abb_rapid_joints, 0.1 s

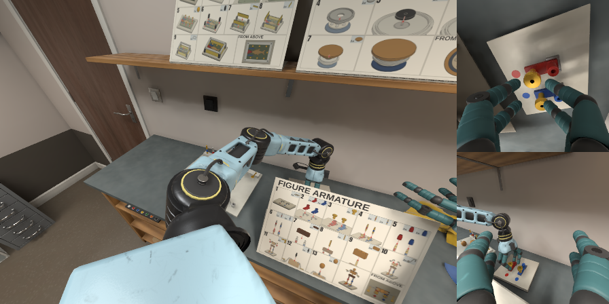R joints 68 -1 -54 42 -53 45 -168, 643 164 337, 21 98 -8, 98 -21 0, 112, tips 19 -66 131, 19 66 131, -19 66 131, -19 -66 131. L joints 74 49 -89 55 -83 70 41, 579 390 81, 8 -17 -98, 79 61 -4, 34, tips 19 25 131, 19 -25 131, -19 -25 131, -19 25 131. Torso joints 803. Base. Head 72 38. Camera 81 84 656, 23 75 -62, 95 -30 0
T_ROB_R: MoveAbsJ [68.5,-1.3,-54.5,42.0,-52.9,44.8,-167.5], vmax, fine, tool0;
T_ROB_R: g_MoveTo 111.7;
T_ROB_R: Set_thumb [18.6,-66.0,131.1];
T_ROB_R: Set_index [18.6,65.9,131.1];
T_ROB_R: Set_middle [-18.6,65.8,131.2];
T_ROB_R: Set_ring [-18.6,-65.9,131.1];
T_ROB_L: MoveAbsJ [74.4,49.5,-89.0,55.1,-82.7,69.7,40.7], vmax, fine, tool0;
T_ROB_L: g_MoveTo 33.8;
T_ROB_L: Set_thumb [18.7,24.8,130.9];
T_ROB_L: Set_index [18.6,-25.1,130.8];
T_ROB_L: Set_middle [-18.6,-24.8,130.9];
T_ROB_L: Set_ring [-18.6,24.7,131.0];
Set_torso [803.5];
Set_base [0.0,0.0,0.0];
Set_head [72.4,38.3];

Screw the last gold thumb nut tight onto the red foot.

T_ROB_R: Set_thumb [18.6,-65.8,131.2];
T_ROB_R: Set_index [18.6,65.7,131.2];
T_ROB_R: Set_middle [-18.6,65.7,131.2];
T_ROB_R: Set_ring [-18.6,-65.7,131.2];
T_ROB_L: MoveAbsJ [75.1,52.8,-91.0,62.1,-88.5,64.1,82.8], vmax, fine, tool0;
T_ROB_L: g_MoveTo 33.9;
T_ROB_L: Set_thumb [18.7,25.5,130.9];
T_ROB_L: Set_index [18.6,-24.8,130.8];
T_ROB_L: Set_middle [-18.6,-24.6,130.8];
T_ROB_L: Set_ring [-18.6,24.5,130.9];
